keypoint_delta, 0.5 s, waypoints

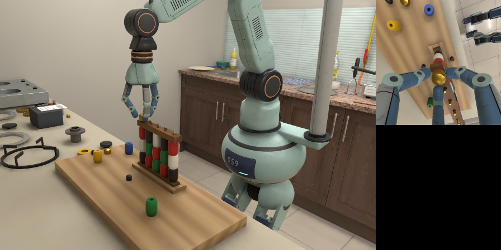R -122 242 827, 1 100 1, 99 -1 -16, 30, tips 0 -23 146, 20 12 146, -20 11 147. Base. Camera 450, 1 31 95, 100 -4 0

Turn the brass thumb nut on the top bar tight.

R501500500496500474500500526t500500500i499499500m500500500
